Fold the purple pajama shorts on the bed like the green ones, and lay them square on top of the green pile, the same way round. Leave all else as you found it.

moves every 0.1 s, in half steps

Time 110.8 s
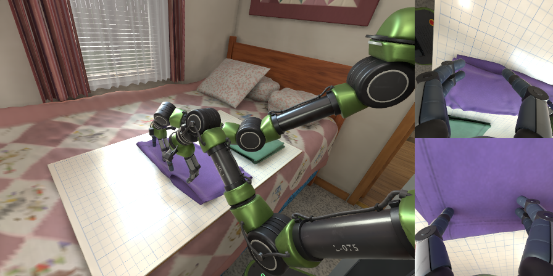C532 R452647445501600500561499421112t500436646i512565646m488565646e545591405 L484622381500600499414500551066t500542646i512459647m488458647e547611317

Rt500499500
hold
hold
R502486499t500502500i500496501m500499500
R502472499500498500500t500509501i500491502m500493501
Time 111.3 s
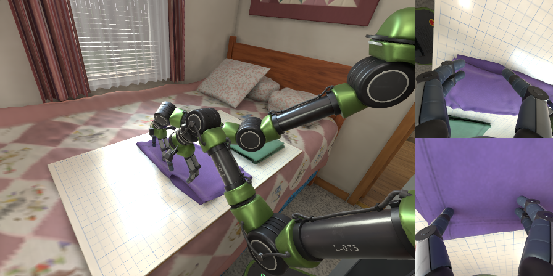C532 R452646445501600499562499421112t500436646i512564646m488564647e545591406 L484622381500600500414500551066t500542646i512459647m488458647e547611317

R507454502500496500500t500521502i500483502m500484502
R512442507500494500500t500533500i500474501m500474502
R518436513501494502500t500535496i500472499m500472499 L502498499
R519446515t500490498i500505499m500504498
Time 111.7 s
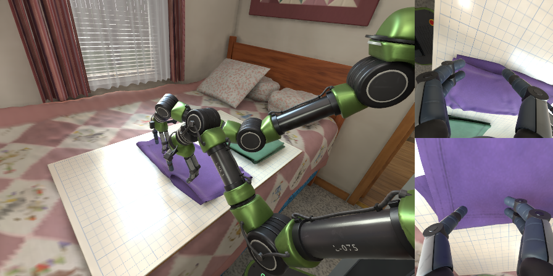C532 R454637446501600500564499423056t500467647i512539648m488541649e546592406 L484622381500600500414500551066t500542646i512459647m488458647e547611317

R513468511500498500500t500475499i500518499m500517498
hold
hold
R501498498
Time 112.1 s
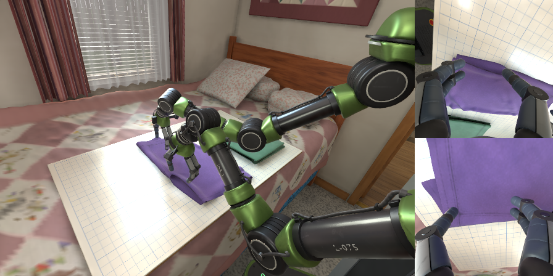C532 R455634448501600500565499424096t500443646i512556647m488556647e547592407 L484622382500600499414500551066t500542646i512459647m488458647e547611317

Rm500501500 B499498500
B494489500
B487475500
B482464500
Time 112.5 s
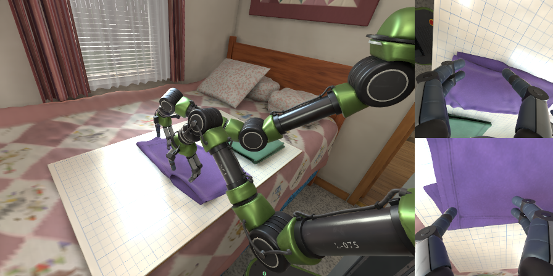C532 R458634451501600500565499424098t500442646i512557647m488557647e551592411 L487622384501600500414500551066t500542646i512459647m488459647e551611320

B480460499
B482465499
B488477500
hold
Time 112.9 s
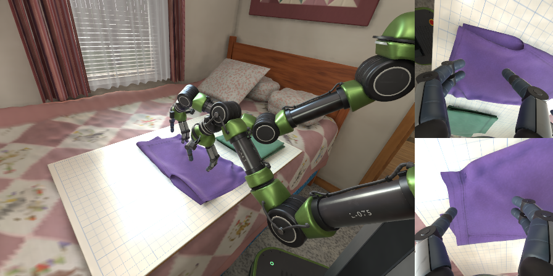C532 R472634465500600499564499424098t500442646i512557647m488557647e563592422 L501621398499600499414500551066t500542646i512459647m488459647e563611332

hold
R496498493
hold
hold
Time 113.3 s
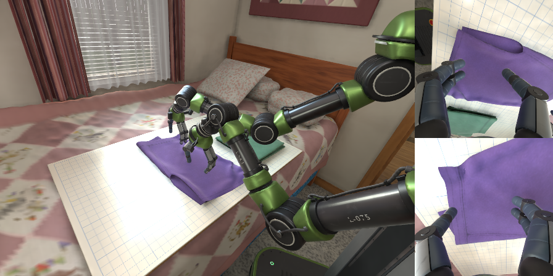C532 R470634462501600500565499424098t500442646i512557647m488557647e562592422 L499622396500600500414500551066t500542646i512459647m488459647e562611332

hold
hold
hold
hold
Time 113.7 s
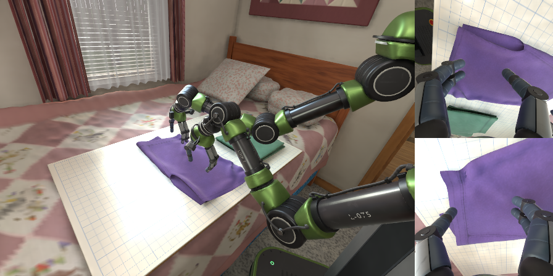C532 R471634463501600499564499424098t500442646i512557647m488557647e563592422 L500622397500600499414500551066t500542646i512459647m488459647e563611332

hold
hold
hold
R505492503t500501500 L515498502500498500500m500501500
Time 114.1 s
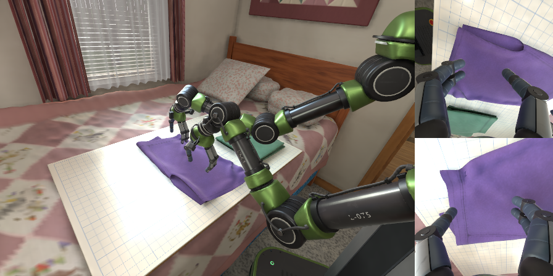C532 R471634463501600499565499424098t500442646i512557647m488557647e563592422 L500622397500600499414500551066t500542646i512459647m488459647e563611332

R509486508499500502500t500506500i500496500m500496500 L528498504500496500500t500499500
R515480515497500503500t500503500i500498500m500497500 L546498510500492500500t500496500i500503500m500503500
R520476519495500505500t500506500i500495500m500495500 L560500512500490500500t500498500i500502500m500502500
R524472524495500505500t500518500i500486500m500486500 L571502515500488500500t500496500i500504500m500504500
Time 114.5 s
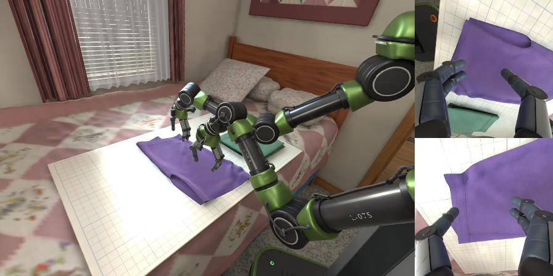C532 R473631466499600498565499424091t500446646i512554647m488554647e564593424 L506621398500600500412500547062t500540646i512461647m488460647e566612332

R527470528495500505500t500504500i500496500m500496500 L573504517500488500500t500499500i500501500m500501500
R530472531495500505500t500501500i500499500m500499500 L574506519500488500500m500501500
R532474532495500505500i500501500m500501500 L572508519499488498500t500499500i500501500
R535476534495500505500m500499500 L569512518499486498500t500500499m500501500
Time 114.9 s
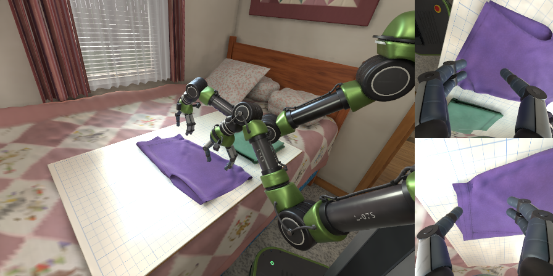C532 R478626471495600495565499424079t500452646i512549647m488549647e567595427 L519623402500600500409500541059t500538646i512462647m488462647e572614332

R535476536495502505500t500502500i500497500m500496500 L568514518499486498500t500499500
R538480537495502505500t500504500i500498500m500498500 L564518519500486500500t500496500i500503500m500503500
R539482541495500505500t500512499i500492500m500492500 L561520518500488500500t500498500i500502500
R541484542493500506500t500501500i500500499m500499500 L559522518500488500500t500496499i500504499m500504499
